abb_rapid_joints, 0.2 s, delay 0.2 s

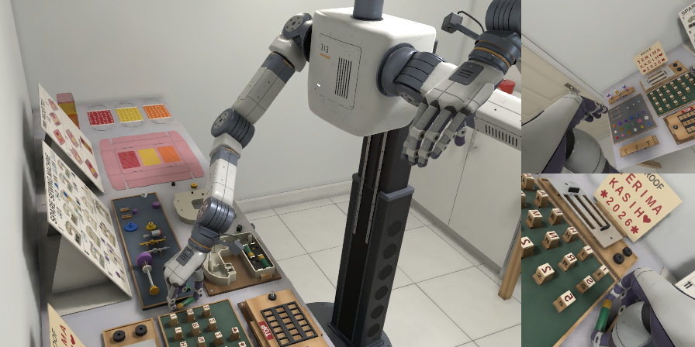R joints 45 -1 -74 56 11 -54 60, 594 84 16, 0 0 -100, 98 18 0, 29, tips 15 17 125, 15 77 125, 6 44 66, -10 40 59, -21 39 53. L joints -49 74 100 122 96 -102 17, 320 473 535, 0 0 -100, -100 0 0, 96, tips 15 12 123, 21 -106 124, 4 -106 125, -13 -107 122, -28 -104 102. Torso joints 836. Base. Camera 939 921 859, -48 -74 -48, -85 53 4
T_ROB_R: MoveAbsJ [44.6,-1.2,-74.2,56.2,11.3,-54.1,59.9], vmax, fine, tool0;
T_ROB_R: g_MoveTo 28.5;
T_ROB_R: Set_thumb [15.0,16.8,124.6];
T_ROB_R: Set_index [14.8,77.1,125.1];
T_ROB_R: Set_middle [6.4,43.6,66.5];
T_ROB_R: Set_ring [-9.5,39.9,59.0];
T_ROB_R: Set_little [-21.0,39.3,53.4];
T_ROB_L: MoveAbsJ [-49.2,74.4,99.8,121.6,96.2,-102.0,16.6], vmax, fine, tool0;
T_ROB_L: g_MoveTo 96.0;
T_ROB_L: Set_thumb [15.0,12.0,123.1];
T_ROB_L: Set_index [21.1,-105.7,124.2];
T_ROB_L: Set_middle [4.0,-106.2,125.3];
T_ROB_L: Set_ring [-12.6,-106.9,121.5];
T_ROB_L: Set_little [-28.2,-104.4,102.2];
Set_torso [835.8];
Set_base [0.0,0.0,0.0];

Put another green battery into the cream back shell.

T_ROB_R: MoveAbsJ [43.4,6.5,-74.2,76.3,12.5,-63.7,57.7], vmax, fine, tool0;
T_ROB_R: g_MoveTo 13.4;
T_ROB_R: Set_thumb [15.9,28.7,123.1];
T_ROB_R: Set_index [15.9,65.5,123.4];
T_ROB_R: Set_middle [6.4,43.6,63.5];
T_ROB_R: Set_ring [-9.5,40.9,57.0];
T_ROB_R: Set_little [-21.0,40.3,51.4];
T_ROB_L: MoveAbsJ [-49.2,74.4,99.8,121.7,96.2,-102.0,16.7], vmax, fine, tool0;
Set_base [0.0,0.1,0.0];
